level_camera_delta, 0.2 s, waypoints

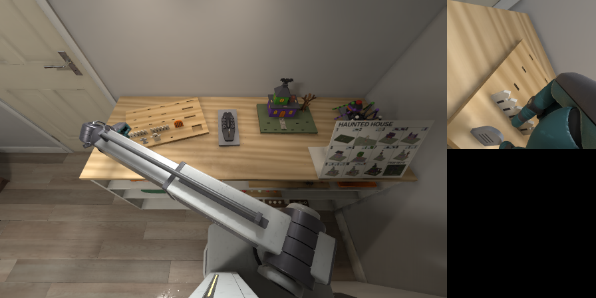R -492 710 521, 29 95 9, -30 0 96, 2, tips 21 30 122, 21 66 123, 5 29 74, -8 26 70, -18 29 63. Base. Head 0 57. Camera 799, 0 84 54, 100 0 0

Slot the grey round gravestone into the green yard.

R499515501500499500499t500500500i500500500m500500500r500500498l501500502 B500500500
